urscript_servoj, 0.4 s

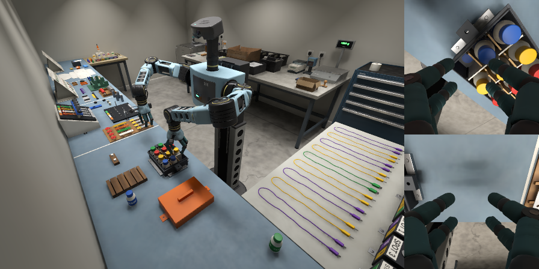R joints 112 71 -121 125 -90 78 -38, 386 -267 148, 0 1 -100, 1 -100 -1, 41, tips 19 -29 131, 19 29 131, -19 28 131, -19 -28 131. L joints 103 33 -113 121 -89 70 41, 368 76 130, 1 -1 -100, 71 -70 1, 42, tips 19 29 131, 19 -29 131, -19 -28 131, -19 28 131. Torso joints 716. Base. Camera 723 778 768, -49 -65 -57, -79 62 -3
servoj([1.9556, 1.2346, -2.1093, 2.1892, -1.5668, 1.3539, -0.6574]) # right
rq_move(162) # right
set_thumb([0.019, -0.029, 0.131]) # right
set_index([0.019, 0.029, 0.131]) # right
set_middle([-0.019, 0.028, 0.131]) # right
set_ring([-0.019, -0.028, 0.131]) # right
servoj([1.8058, 0.5697, -1.9739, 2.1038, -1.5462, 1.2281, 0.7105]) # left
rq_move(159) # left
set_thumb([0.019, 0.029, 0.131]) # left
set_index([0.019, -0.029, 0.131]) # left
set_middle([-0.019, -0.028, 0.131]) # left
set_ring([-0.019, 0.028, 0.131]) # left
set_torso([0.716])
set_base([0.000, 0.000, 0.0000])

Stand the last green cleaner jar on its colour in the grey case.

servoj([1.9571, 1.2335, -2.1084, 2.1891, -1.5656, 1.3565, -0.6566]) # right
set_index([0.019, 0.028, 0.131]) # right
servoj([1.9214, 1.1263, -2.1371, 2.3196, -1.6333, 1.2910, 0.3796]) # left
set_index([0.019, -0.030, 0.131]) # left
set_middle([-0.019, -0.029, 0.131]) # left
set_ring([-0.019, 0.029, 0.131]) # left
set_base([0.000, 0.000, -0.0001])
